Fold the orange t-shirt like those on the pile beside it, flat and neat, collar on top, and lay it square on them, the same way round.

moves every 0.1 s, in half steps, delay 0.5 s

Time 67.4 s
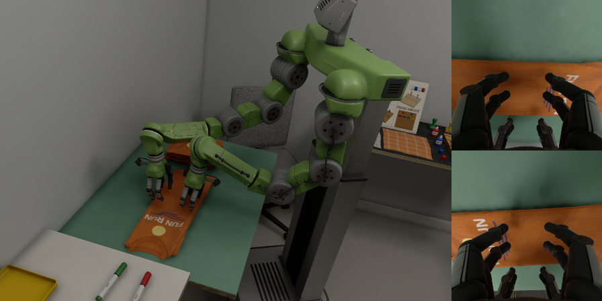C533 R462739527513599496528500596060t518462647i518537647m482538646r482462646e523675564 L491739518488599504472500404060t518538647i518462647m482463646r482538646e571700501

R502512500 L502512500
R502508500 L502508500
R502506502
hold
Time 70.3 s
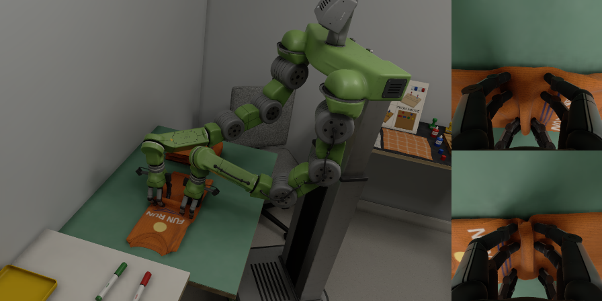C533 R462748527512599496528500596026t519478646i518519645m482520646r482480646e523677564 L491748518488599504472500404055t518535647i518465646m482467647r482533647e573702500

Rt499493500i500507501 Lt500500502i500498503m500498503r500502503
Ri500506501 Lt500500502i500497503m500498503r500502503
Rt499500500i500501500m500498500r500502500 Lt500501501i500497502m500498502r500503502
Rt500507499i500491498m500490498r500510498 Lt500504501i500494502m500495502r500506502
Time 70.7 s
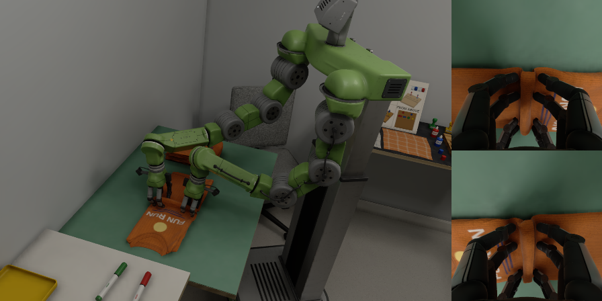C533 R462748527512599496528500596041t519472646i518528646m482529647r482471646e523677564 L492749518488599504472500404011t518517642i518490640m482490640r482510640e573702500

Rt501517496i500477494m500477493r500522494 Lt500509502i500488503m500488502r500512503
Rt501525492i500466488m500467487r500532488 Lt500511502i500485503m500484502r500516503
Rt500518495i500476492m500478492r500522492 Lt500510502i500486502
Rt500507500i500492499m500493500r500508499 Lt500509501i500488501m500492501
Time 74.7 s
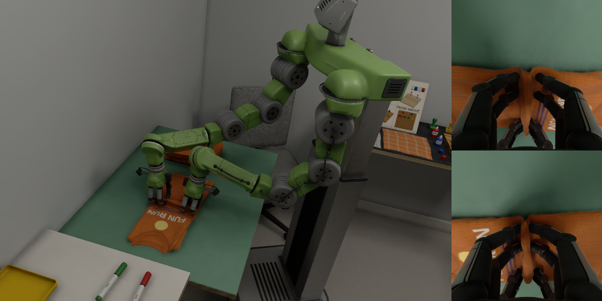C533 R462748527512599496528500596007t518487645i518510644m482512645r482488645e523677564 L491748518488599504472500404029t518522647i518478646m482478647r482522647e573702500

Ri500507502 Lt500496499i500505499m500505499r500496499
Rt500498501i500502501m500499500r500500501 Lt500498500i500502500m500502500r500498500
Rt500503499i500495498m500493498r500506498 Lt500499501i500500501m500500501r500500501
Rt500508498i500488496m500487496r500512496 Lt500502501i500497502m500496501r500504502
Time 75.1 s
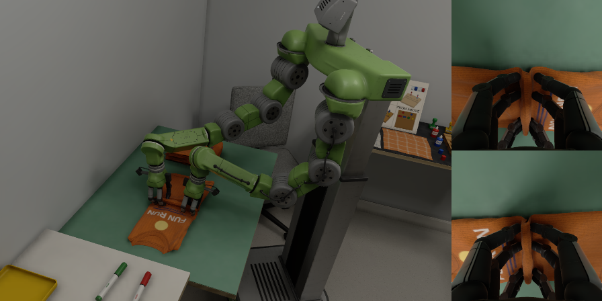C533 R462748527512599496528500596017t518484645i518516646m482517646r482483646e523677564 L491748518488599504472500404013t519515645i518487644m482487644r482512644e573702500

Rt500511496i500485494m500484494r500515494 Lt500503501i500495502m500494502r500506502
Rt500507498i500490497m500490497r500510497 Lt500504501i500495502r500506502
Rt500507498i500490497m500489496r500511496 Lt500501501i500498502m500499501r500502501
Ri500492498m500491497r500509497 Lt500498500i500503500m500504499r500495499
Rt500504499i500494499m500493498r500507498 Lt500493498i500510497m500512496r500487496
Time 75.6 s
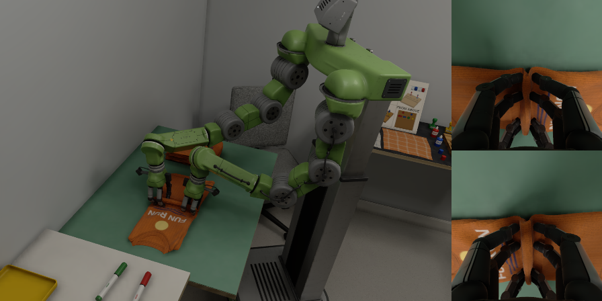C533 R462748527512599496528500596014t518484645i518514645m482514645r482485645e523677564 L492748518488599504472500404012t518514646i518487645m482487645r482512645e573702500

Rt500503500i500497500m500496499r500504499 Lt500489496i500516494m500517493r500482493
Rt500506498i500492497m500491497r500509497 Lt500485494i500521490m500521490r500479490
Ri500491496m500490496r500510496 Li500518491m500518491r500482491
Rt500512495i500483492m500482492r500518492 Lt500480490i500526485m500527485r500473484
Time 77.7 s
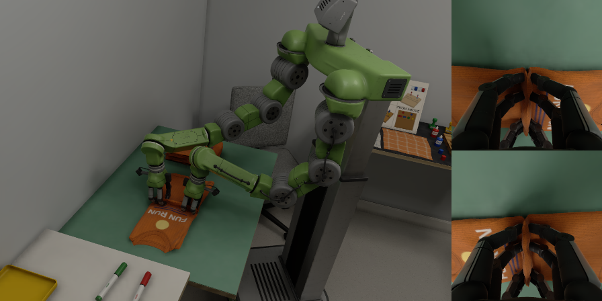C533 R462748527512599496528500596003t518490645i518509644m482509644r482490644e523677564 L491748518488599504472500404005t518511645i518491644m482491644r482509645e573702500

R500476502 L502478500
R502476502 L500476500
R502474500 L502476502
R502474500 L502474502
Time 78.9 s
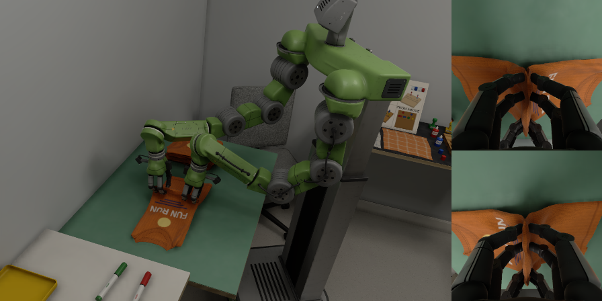C533 R462733527512599495528501596003t518490645i518509644m482509644r482490644e524673565 L491733518488599503472500404005t518511645i518491644m482491644r482509645e570698501

R502466500 L502468502
R502468502 L502468502
R502466502 L502468500498500500500r500462473
R502466502498500500500 L502468500
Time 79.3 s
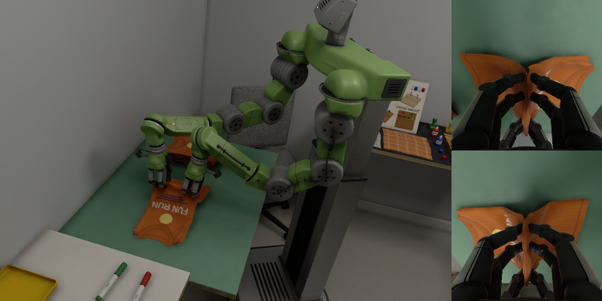C533 R462726527512599495528501596003t518490645i518509644m482509644r482490644e523670565 L491726518487599502472499404005t518511645i518491644m482491644r482509645e569695501

R502468502 L502466502498500500500
R502468502 L502466502i500537475
R502466500498500500500 L500468502496500501500
R500468500496500501500 L500468500
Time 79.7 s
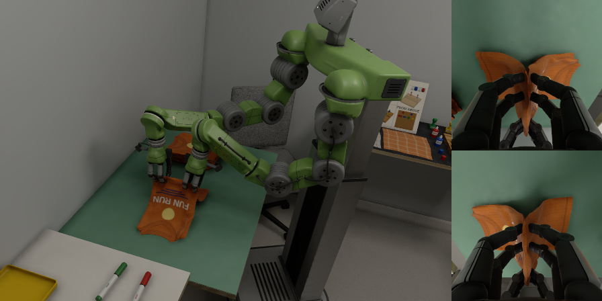C533 R462718527512599494528502596003t518490645i518509644m482509644r482490644e523667565 L491719518487599501472498404005t518511645i518491644m482491644r482509645e567691502

R500468502494500501500 L500468500494500503500
R500468502494500501500 L500468500494500503500
R502468502494500501500m500462474 L500468502494500503500
R500468502492500503500 L500468502492500503500t500472483
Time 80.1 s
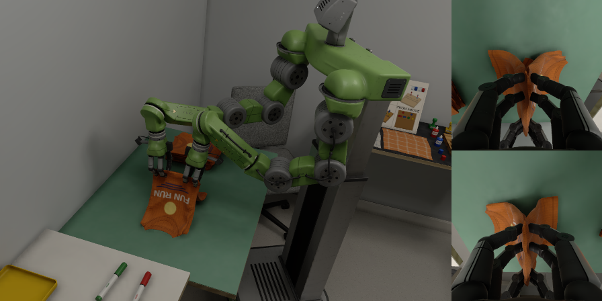C533 R462711527511599492528504596003t518490645i518509644m482509644r482490644e523663565 L491712519487599499472496404005t518511645i518491644m482491644r482509645e566686503

R500470502490500503500 L500470502490500503500
R500470502490500501500 L500470502490500503500
R501470504492500501500 L500470502490500503500
R500472502490500501500 L500472502490502503500
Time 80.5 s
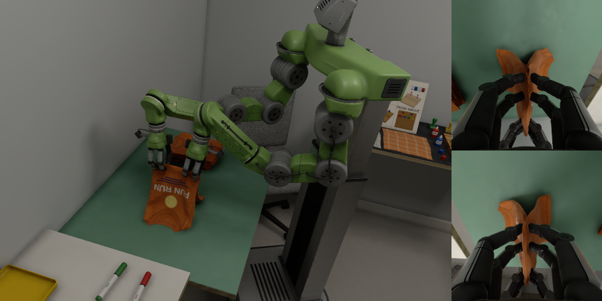C533 R461705527510599488528509596002t518490645i518508644m482509644r482490644e523661567 L491705518485599495472491404005t518511645i518491644m482491644r482510645e566680504

R500474502490500501500 L500472502490500503500
R498472502490500503500 L500474502490500503500
R500474502490500503500 L500474502491500505500
R500476502490500501500 L500476502491500505500
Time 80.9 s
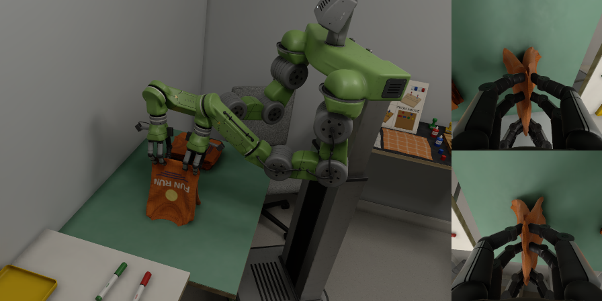C533 R461699527509598482527515595002t518490645i518508644m482509644r482490645e524659569 L490699519483598489472485405004t518511645i518491644m482491644r482510645e565675505

R500476502490500501500 L500476502492500503500
R500476502492500501500 L498478502492500503500
R500480502492500501500 L498478502490500503500
R498480502492500503500 L500480502490502503500m500536475
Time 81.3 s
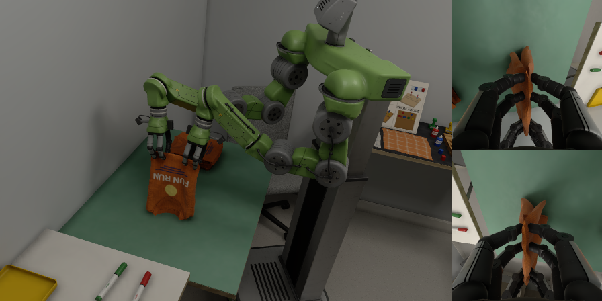C533 R460693528507596474527523594002t518490645i518508644m482509644r482490645e524659571 L490694519480596482473477407004t518512645i518491644m482491644r482510645e565671507

R500480502492500503500 L500480502492502503500
R500482502492500501500t500527483e499502504 L502484500494500503500e502482504
Re497498504 L502490500e502490500
R502496500 L502496500
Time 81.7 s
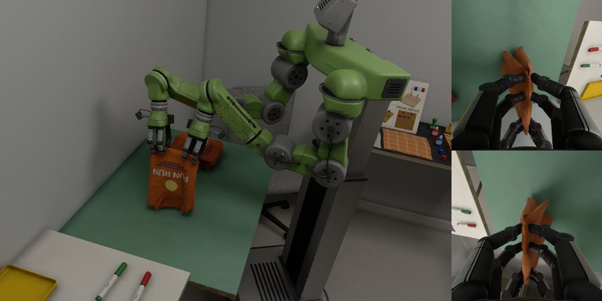C533 R460689528506595468527529592002t518490645i518508644m482508644r482490645e523658572 L489689519478595476473470408004t518512645i518492644m482491644r482510645e565667508

hold
hold
hold
hold
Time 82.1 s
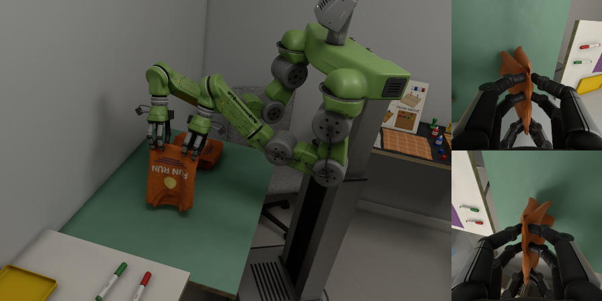C533 R459685528505593463526534590002t518490645i518508644m482508644r482490645e523658574 L489686519477593472473466410004t518512645i518492644m482492644r482510645e565664509

hold
hold
hold
hold
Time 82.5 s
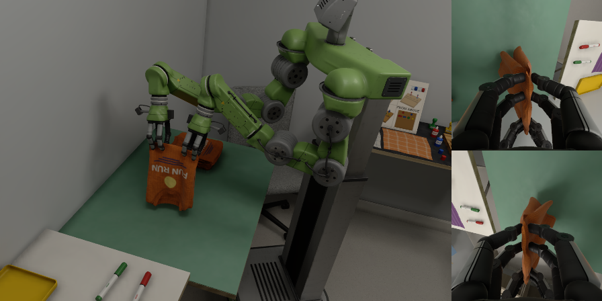C533 R459686528505593463526534590002t518490645i518508644m482508644r482490645e523658574 L488686519477593472473466410004t518512645i518492644m482492644r482510645e565664509

hold
hold
hold
hold
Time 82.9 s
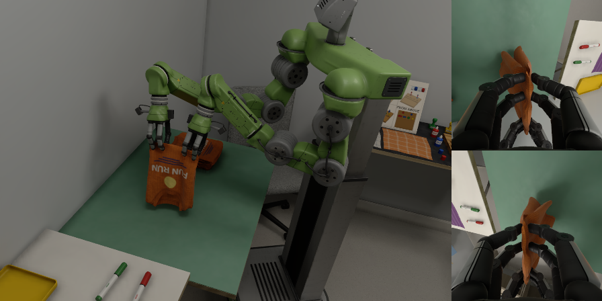C533 R459685528505593463526534590002t518490645i518508644m482508644r482490645e523658574 L488686519477593472473466410004t518512645i518492644m482492644r482510645e565664509

hold
R503494508498504502500 L502494504498502500500
R504490514496506502500 L501492508496506502500
R504488518496508501500 L501490510496508502500
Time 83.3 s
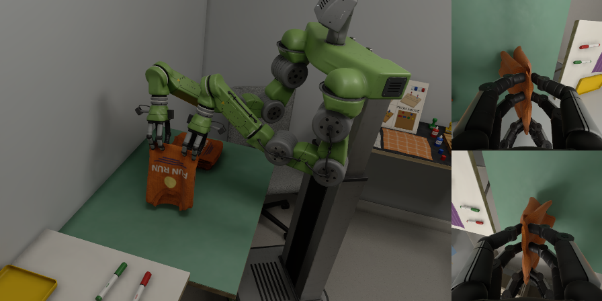C533 R459685528505593463526534590002t518490645i518508644m482508644r482490645e523658574 L488686519477593472473466410004t518512645i518492644m482492644r482510645e565664509

R505488520496508501500i500464475 L501488510496508501500
R505488522496508501500 L499486510496508502500
R503486522496510502500 L500486512494510503500
R503486524496510502500 L500486514494512503500
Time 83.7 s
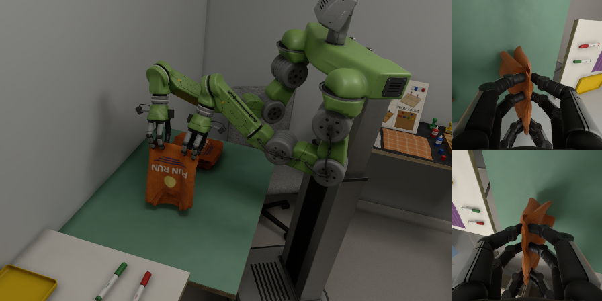C533 R459685529503593462528535589002t518490645i518508644m482508644r482490645e524658575 L488685520476593472472465411004t518512645i518492643m482492644r482510645e565664510

R503484526496510501500 L500486514496512502500e493504509
R506486528496512501500r500539473 L500484516496512502500e493504511
R504486528496512502500 L498484516494512503500
R504484530496512502500 L498484518494512503500
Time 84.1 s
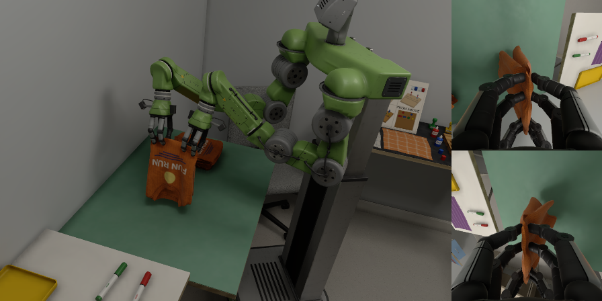C533 R459682534499591459534539586002t518490645i518508644m482508644r482489645e526660578 L488682523472591470465461415004t518512645i518492643m482492644r482510645e565663511

R506484531494512503500 L499486520496514502500
R504484534494514503500 L499486520496514502500
R505486536496514502500e503502510 L497486521494514503500e492506513
R505488536496514502500 L497486523494516503500
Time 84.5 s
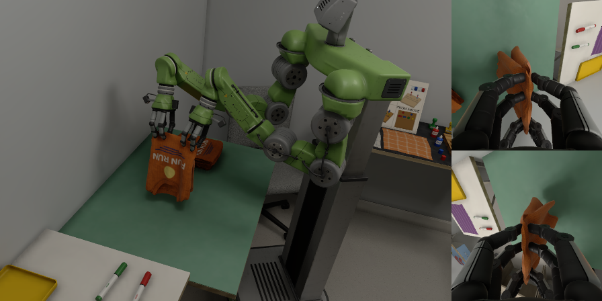C533 R460679540495590457540541582002t518490645i518508644m482508644r482489645e528661581 L487679526468590470459458419004t518512645i518492643m482492644r482510645e564663513

R505488536496516502500 L495488523497516504500
R505488538496516502500 L495488525497516504500
R505490540496516502500 L497488525496516502500
R505490542496516502500 L495490527496516502500
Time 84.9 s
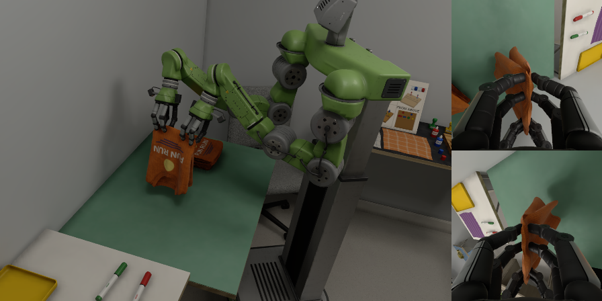C533 R460676547489588454547545576002t518490645i518508644m482508644r482490645e531663585 L485676531464588470452455425004t519512645i518492643m482492644r482510645e563663516

R505490542496516502500 L494490529497518504500
R506490544496516502500 L492490529497518504500
R506490544496518502500 L492490529497518504500
R506490546496518502500 L492490533497518504500
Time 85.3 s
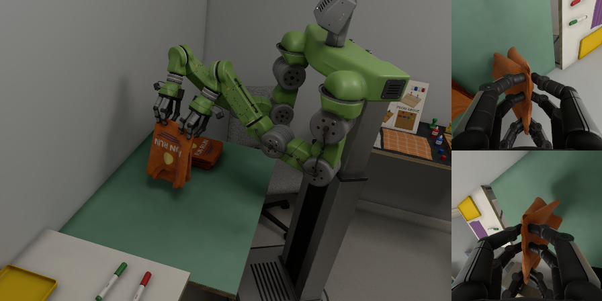C533 R460674557480586453556549567002t518490645i518508644m482508644r482490645e534666589 L484674538458586472444451433004t519512645i518492643m482492644r482510645e562663518

R506492546499518504500 L492492533499518504500
R504490546499518504500 L490490534499518504500
R504492546498518502500 L490492534497520504500
R504492548498518502500 L488494536497520504500
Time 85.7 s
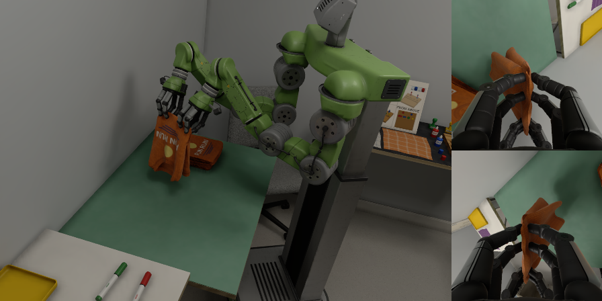C533 R461672567472584454563552557002t518490645i518508644m482508644r482490645e537668593 L481672545452584476437448443004t519512645i518492643m482492644r482510645e561664522

R506494548499518504500 L489494538499518504500
R504496546499518504500 L489494538501518504500
R504496546498518502500 L488496536501520504500
R504496546498520502500 L486496536499520504500
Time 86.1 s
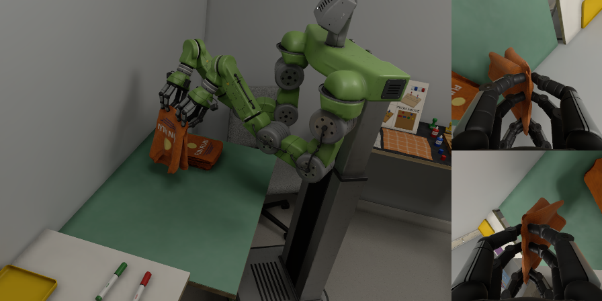C533 R461670577465583456568555549002t517490645i518508644m482508644r482490645e539670597 L478670552448583480432445452004t519512645i518492643m482492644r482510645e560664525

R504498546498520502500 L484496536499520504500
R502498544500520502500 L484498536501520504500
R502498544500520502500e511504509 L484498536501520504500
R504498544501520504500 L485498538501520504500
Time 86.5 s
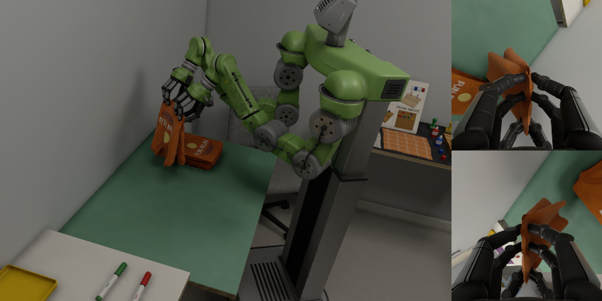C533 R461669589456581461573558537002t517490645i518508644m482508644r482490645e542673600 L474670562443581488426443464004t519512645i518492643m482492644r482510645e558665529

R504498544501520504500 L483500539501520504500
R501498542500520502500 L482500537500520502500
R499498542500518502500 L482498537500520502500
R501498540498518502500 L481498537501520504500
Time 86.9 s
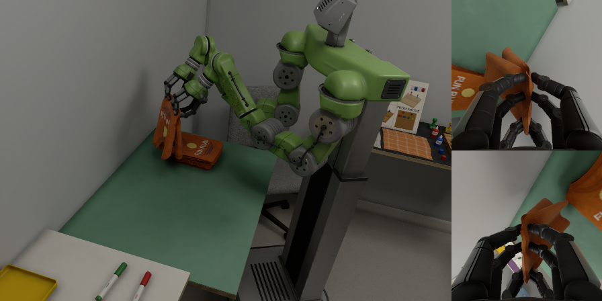C533 R461669600449580468577559525002t517490645i518508644m482508644r482490645e543675603 L470669571440580496423441475004t519512645i518492643m482492644r482510645e555664532

R501498540498518502500 L481498537501520504500
R501498538500518502500 L482498535500518502500
R501498536500518502500 L482498535500516502500
R501498536500516502500 L482498533501516504500
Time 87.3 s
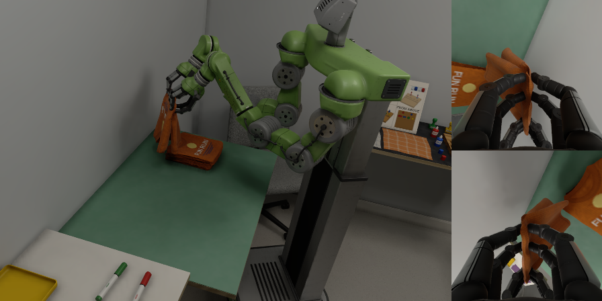C533 R461669609444579474578561515002t517490645i518508644m482508644r482490645e545676605 L466669579439579503421440485004t519512645i518492643m482492644r482510645e552663534

R498498534500516502500 L484498532501516504500
R498498533500516502500 L484498530500516502500
R500496530500514502500 L486498530500514502500
R500498530502512502500 L485498528502514502500
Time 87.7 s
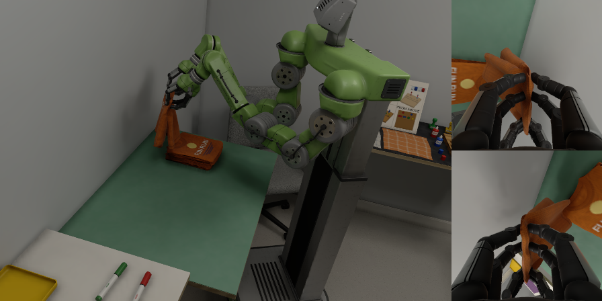C533 R460669618440578482578562504002t517490645i518508644m482508644r482490645e545678607 L461670588439578511421439496003t519512645i518492643m482492644r482510645e549661537

R498500529502512502500 L485500528502512502500
R497500525500512502500 L485500526500512502500
R497502525500512502500 L487502524500512502500
R499504524500510500500 L489502522500510502500
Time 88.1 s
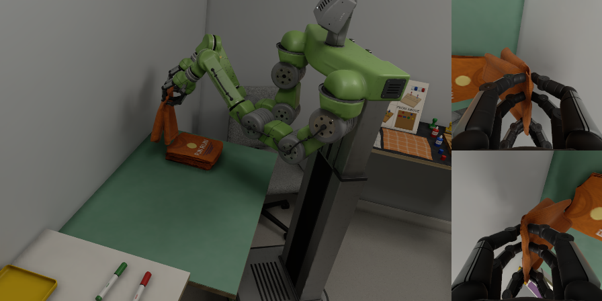C533 R459669626437577488578563495002t517490645i518508644m482508644r482490645e544678609 L457670596439577518422438504003t519512645i518492643m482492644r482510645e546659540

R499502522500508500500 L489504522500510502500
R499502520500508502500 L491502521502510502500
R498504518500508502500 L490504519502508502500
R498504516500508502500 L490504517500506502500
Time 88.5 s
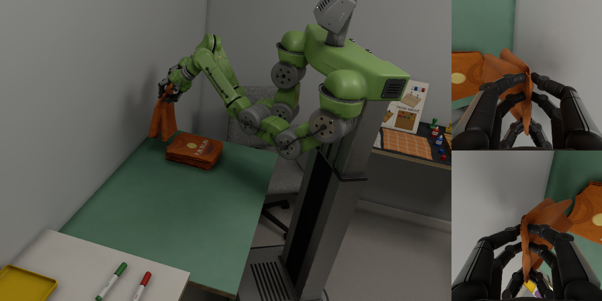C533 R458670632436576494576564489002t517490645i518508644m482508644r482490645e544679610 L453670602440577524423437511003t519512645i518492643m482492644r482510645e543656542

R498504514500508500500 L492502515500506502500
R498502514500506500500 L494504515500508500500
R500502514500506502500 L494504513500508500500
R500502512500506502500 L494502513
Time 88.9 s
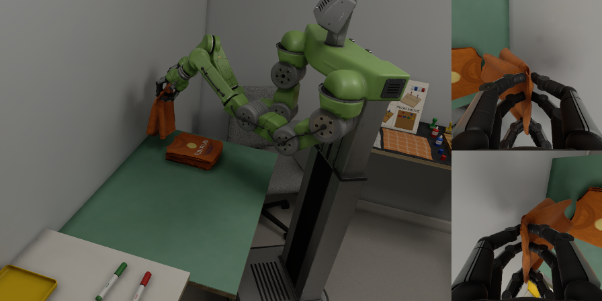C533 R457671638435576499575564484002t517490645i518508644m482508644r482490645e543680612 L450672608442576528425436516003t519512645i518492643m482492644r482510645e541654543

R499502510 L495500511500504502500
R501500506500502500500
hold
L504498498
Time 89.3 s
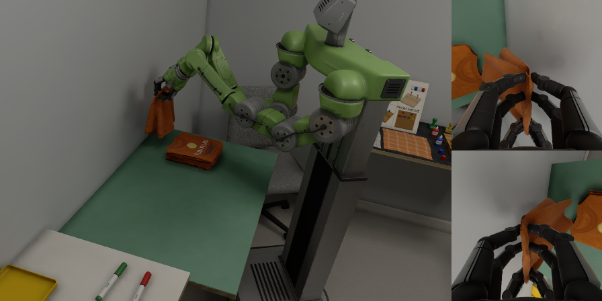C533 R456673641435576501574564481002t517490645i518508644m482508644r482490645e543680613 L448673612443576530425436519003t519512645i518492643m482492644r482510645e539651545

Lr500461472
hold
hold
R504496498
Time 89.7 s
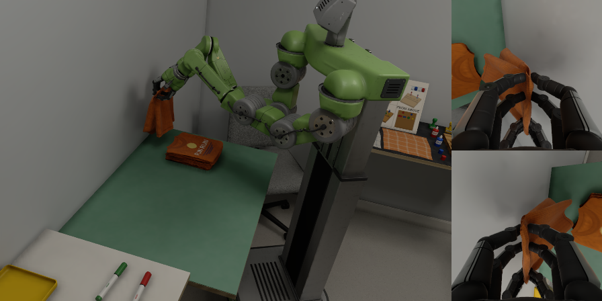C533 R455673643435576502574564480002t517490645i518508644m482508644r482490645e542680613 L447673613443576531426436520003t519512645i518492643m482492644r482510645e539650545

R506496497 L503496496
hold
hold
hold
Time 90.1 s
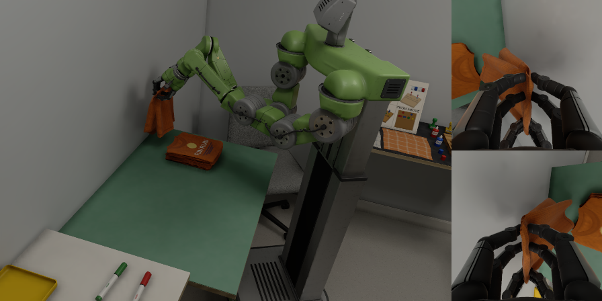C533 R455673643435576502574564480002t517490645i518508644m482508644r482490645e542680613 L447673613443576531426436520003t519512645i518492643m482492644r482510645e539650545

hold
hold
hold
hold
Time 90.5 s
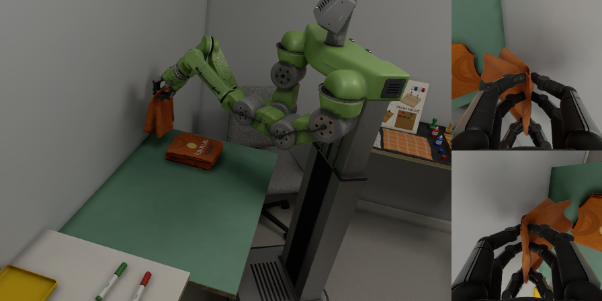C533 R456673643435576502574564480002t517490645i518508644m482508644r482490645e543680613 L447673613443576531426436520003t519512645i518492643m482492644r482510645e539650545

hold
hold
hold
hold
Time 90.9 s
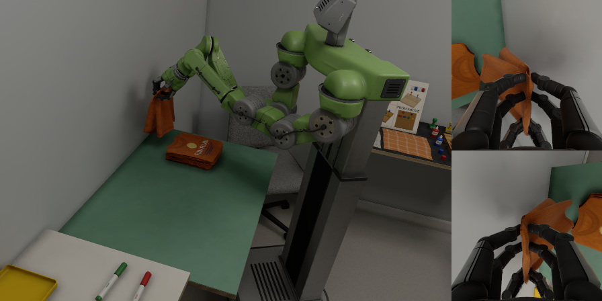C533 R455673643435576502574564480002t517490645i518508644m482508644r482490645e543680613 L447673613443576531426436520003t519512645i518492643m482492644r482510645e539650545

hold
R502498498
R498504498500500502500 L500504498
R496512499501500504500 L496512497500500502500
R494516497 L494516497502500504500
R494516497501500504500 L494516497502500504500
R496516497 L496516497501500504500
R498518498 L498518496
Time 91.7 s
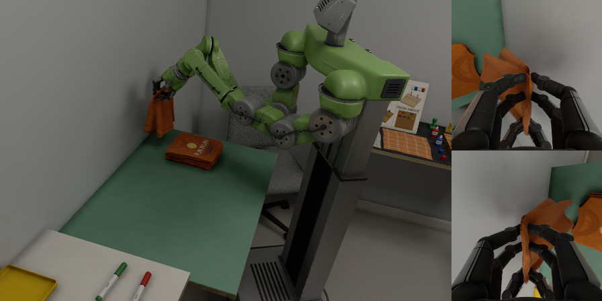C533 R455674643434575503573565480002t517490645i518508644m482508644r482490645e543681613 L446674613443576531426436520003t519512645i518492643m482492644r482510645e538650545

R498518498500500502500 L500518498501502504500
R500518498 L502520498
R502520498500500502500 L503522496
R504522498 L505522495
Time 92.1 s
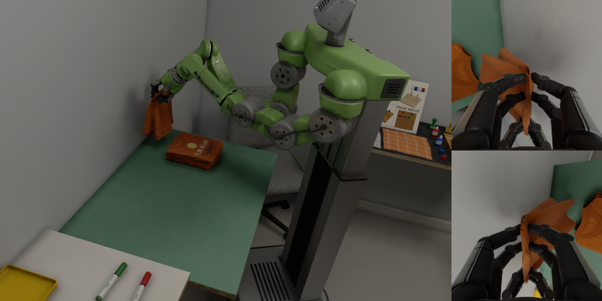C533 R453678642433574503572566480002t517490645i518508644m482508644r482490645e544684612 L445678613441574531427434519003t519512645i518492643m482492644r482510645e538652545

R508524497 L508524497
R510524497 L510524497
R510522497 L512522496
R512520496 L512520496500500500500
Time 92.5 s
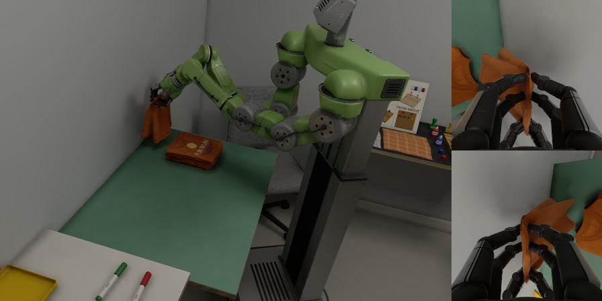C533 R452683642432573502571567481002t517490645i518507643m482508644r482490645e545687611 L444683613440573532428433519003t519512645i518492643m482492643r482510645e539656544

R516518496 L515518494
R520518495500500498500 L519518493500500498500
R523516493 L523516493
R527514492499500496500 L525514491498500496500
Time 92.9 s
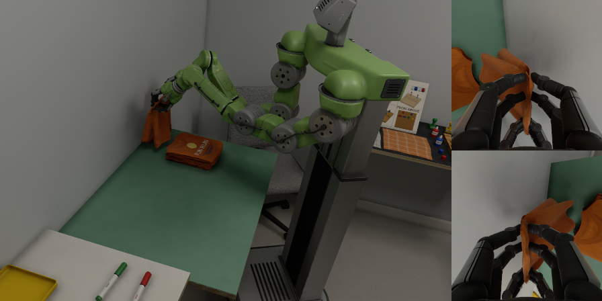C533 R454689642432573502571567481002t517490645i518507643m482508644r482490645e548690609 L446689612440573532428433519003t519512645i518492643m482492643r482510645e541660543

R529514490499500494500 L529514490498500496500
R529514490 L531512490499502496500
R529514492498502496500 L531516490499502494500
R529516492497502494500 L529516492
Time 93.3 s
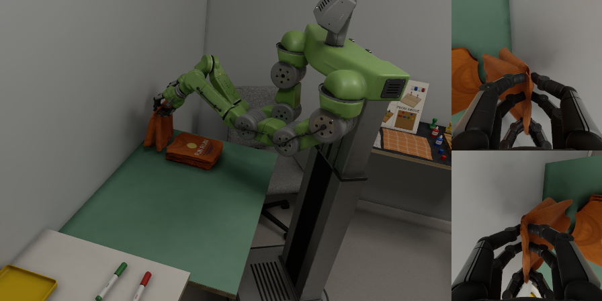C533 R457693641432574502572567481002t517490645i518508644m482508644r482490645e552692607 L449693612441574532428434519003t519512645i518492643m482492643r482510645e543664542

R529516492499500496500 L529518492498500496500
R529516492499500496500 L529516490498500496500
R529518490 L527516490499500496500
R527516490499500496500 L527518490499500496500
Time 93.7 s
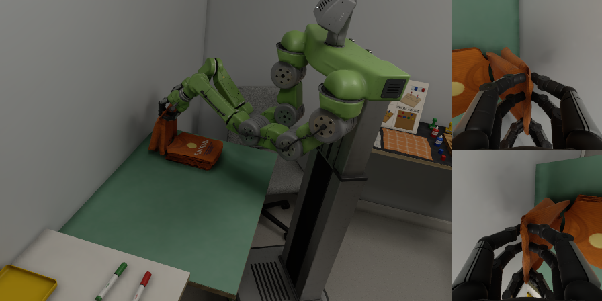C533 R463696640435576502574564480002t517490645i518508644m482508644r482490645e557694605 L455696610444576531425437520003t519512645i518492643m482492644r482510645e546669540

R527516492499500496500 L529516490
R529516492498500496500 L529518492498502496500
R529518490498500496500 L529516492498502496500
R529518490499500496500 L529516492499500496500
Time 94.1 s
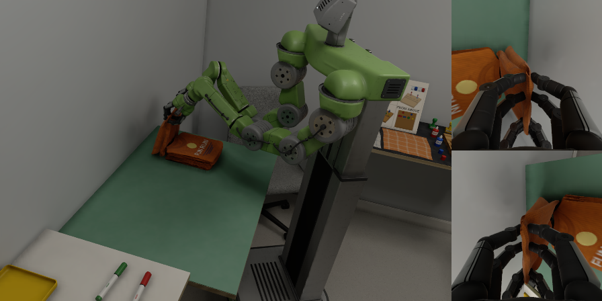C533 R470701638438578502576561479002t517490645i518508644m482508644r482490645e561696602 L462701608446578530423439520003t519512645i518492643m482492644r482510645e550673539

R529518492499500496500 L529518490499500496500
R529516492499500496500 L529516490
R529516492499500496500 L529516492498502496500
R529518492498500496500 L529518492
